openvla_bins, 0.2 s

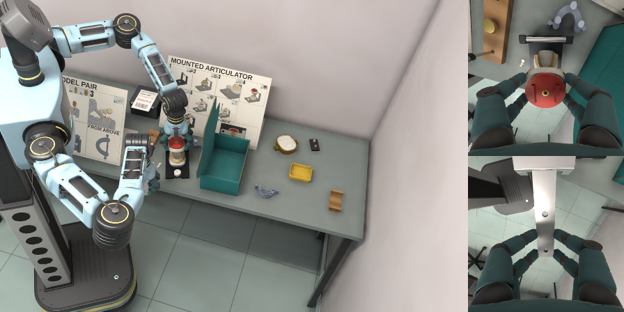R -294 106 1446, -7 63 77, 99 -3 12, 19, tips 19 -18 130, 19 17 130, -19 17 130, -19 -18 131. L -211 -44 1620, -7 63 77, 99 -2 11, 53, tips 19 34 131, 19 -36 131, -19 -35 131, -19 33 131. Base. Camera 2193, 8 -63 -77

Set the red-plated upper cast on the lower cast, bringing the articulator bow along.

128 128 128 128 128 128 10 128 128 128 128 128 128 128 128 128 128 128 128 126 134 145 126 129 129 88 128 128 128 128 128 128 128 128 128 128 128 128 128 128 128
